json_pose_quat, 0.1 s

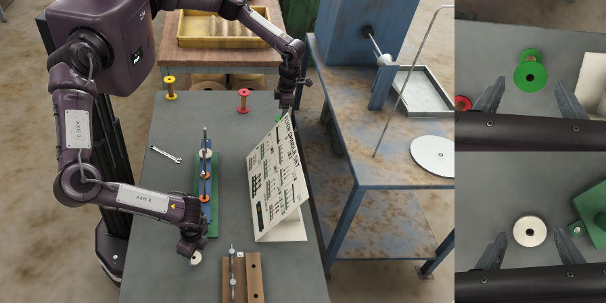R 395 -335 30, 0 0 -100, 18 98 0, 65. L 561 323 141, -1 1 -100, 29 -96 -1, 69. Base. Camera 642 -888 1124, -18 68 -72, 96 27 2
{"right": {"position": [0.395, -0.335, 0.030], "rotation": [0.001, -0.088, -0.996, -0.001], "gripper": 0.065}, "left": {"position": [0.561, 0.323, 0.141], "rotation": [0.003, -0.989, -0.146, 0.002], "gripper": 0.069}, "base": [0.000, 0.000, 0.000]}

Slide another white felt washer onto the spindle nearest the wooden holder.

{"right": {"position": [0.395, -0.335, 0.016], "rotation": [0.000, -0.088, -0.996, -0.001]}}
